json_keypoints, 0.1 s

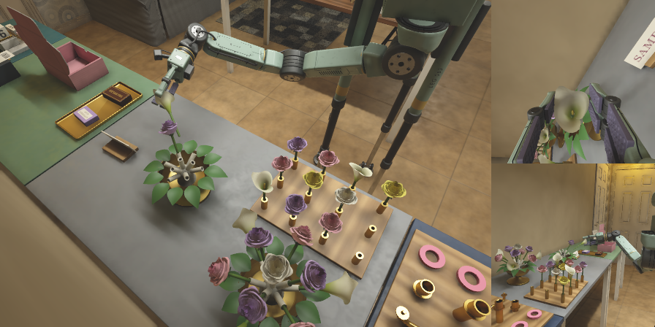R 540 -653 195, 97 -5 -22, -23 -36 -91, 47. Base. Camera 1098 -185 737, -57 -22 -79, -32 95 -3
{"arm": {"points": [423.0, -647.6, 221.8, 547.3, -641.2, 225.1, 532.2, -665.1, 164.7]}, "base": [0.0, 0.0, 0.000]}

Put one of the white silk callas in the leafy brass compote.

{"arm": {"points": [439.1, -654.2, 203.1, 563.4, -650.3, 205.7, 548.2, -673.1, 146.5]}}
